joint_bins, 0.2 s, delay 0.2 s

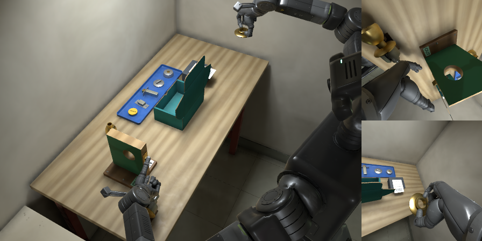R joints 115 56 -99 89 -109 84 -120, 552 -377 1191, 0 0 -100, 87 -49 0, 22, tips 17 21 107, 17 71 108, 7 45 63, -10 42 56, -22 41 51. L joints 42 65 -64 99 109 -32 126, 489 219 931, 52 -86 -2, 0 -3 100, 96, tips 15 12 123, 24 -105 124, 6 -105 125, -10 -40 66, -22 -39 59. Torso joints 359. Base. Camera -65 637 1939, 46 -49 -74, -73 -69 0

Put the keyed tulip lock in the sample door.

128 128 128 128 128 128 128 17 128 128 128 128 128 128 128 128 128 128 128 128 128 128 128 131 137 132 133 138 116 132 217 128 124 128 128 129 128 128 130 128 128 128 128 128 128 128 128 128 128 128
